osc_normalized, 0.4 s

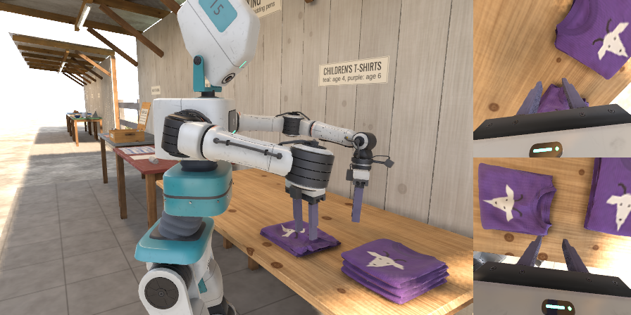R 377 -28 101, 8 9 -99, 57 -82 -3, 54. L 559 96 111, -6 -7 -100, -23 -97 8, 52. Base. Camera 250 -997 506, -9 98 -18, 100 9 0

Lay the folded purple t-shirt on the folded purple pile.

[-0.022, 0.019, -0.002, 0.026, 0.012, 0.001, 0.16, 0.010, 0.045, 0.001, -0.025, -0.008, -0.463, 0.19, 0.000, 0.000, 0.000]
